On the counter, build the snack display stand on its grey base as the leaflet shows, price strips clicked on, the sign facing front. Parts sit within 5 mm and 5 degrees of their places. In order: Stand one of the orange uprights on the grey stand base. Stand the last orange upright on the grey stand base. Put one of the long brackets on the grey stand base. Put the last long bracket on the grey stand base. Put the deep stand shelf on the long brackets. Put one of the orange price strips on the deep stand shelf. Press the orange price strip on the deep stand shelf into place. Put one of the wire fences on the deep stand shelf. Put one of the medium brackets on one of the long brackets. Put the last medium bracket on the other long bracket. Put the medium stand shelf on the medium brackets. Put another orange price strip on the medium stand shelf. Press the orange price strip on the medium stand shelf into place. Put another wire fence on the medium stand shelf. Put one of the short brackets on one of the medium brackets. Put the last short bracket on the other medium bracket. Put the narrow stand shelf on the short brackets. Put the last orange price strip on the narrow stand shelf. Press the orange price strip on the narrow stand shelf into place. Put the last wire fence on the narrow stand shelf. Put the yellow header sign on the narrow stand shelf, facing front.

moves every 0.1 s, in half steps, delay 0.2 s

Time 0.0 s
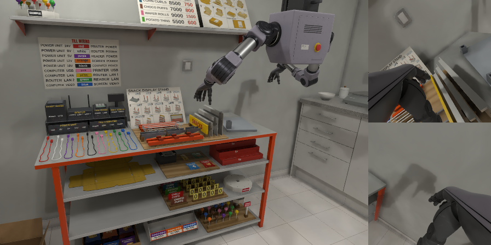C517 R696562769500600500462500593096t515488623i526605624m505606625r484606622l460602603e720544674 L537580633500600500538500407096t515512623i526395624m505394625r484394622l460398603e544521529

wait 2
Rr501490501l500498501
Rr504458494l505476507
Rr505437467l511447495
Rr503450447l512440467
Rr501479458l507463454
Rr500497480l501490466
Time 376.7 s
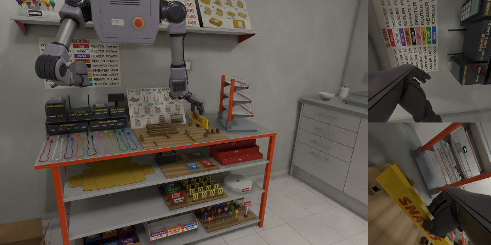C517 R527607647514591461592503539007t514534624i521556625m505556625r488542557l473539552e492543577 L318549593414551495519521404096t515512623i526395624m505394625r484394622l460398603e368520492

R523442537503470523500
R523440540504468521500
R521440538504466518500
R517440540503466517500
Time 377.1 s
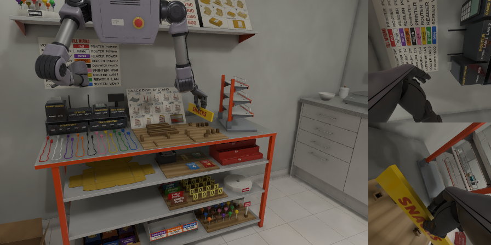C517 R531595653507593463582516555007t514534624i521556625m505556625r488543556l472540551e502542575 L318549593414551495519521404096t515512623i526395624m505394625r484394622l460398603e368520492

R515436541504464516500
R514432540506464511500
R513428538507462510500
R510428535506462508500
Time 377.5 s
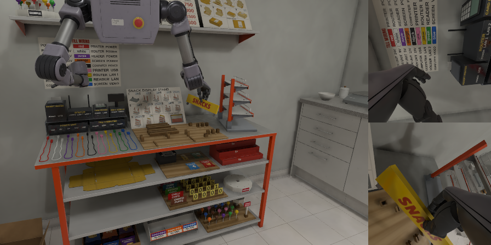C517 R534583661504594466563524574007t514534624i521556625m505556625r488543556l472540551e515539577 L318549593414551495519521404096t515512623i526395624m505394625r484394622l460398603e368520492

R510422535504462507500
R507422533506462506500
R504418530504462504500
R504416524504462501500
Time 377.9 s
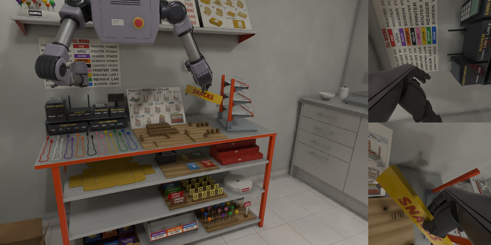C517 R537568669508596472539524589007t514534624i521556625m505556625r488543556l472540551e527533581 L318549593414551495519521404096t515512623i526395624m505394625r484394622l460398603e368520492

R504414521503462500500
R503412517503462497500
R503408514501462496500
R503408508501462496500
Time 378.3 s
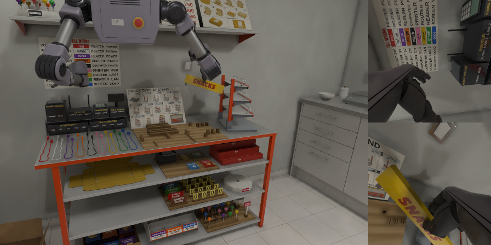C517 R537550674514596477512521597007t514534624i521556625m505556625r488543556l472540551e539525585 L318549593414551495519521404096t515512623i526395624m505394625r484394622l460398603e368520492

R503408503500464494500
R503410497497466492500
R503418494497468492500
R506426492499472490500
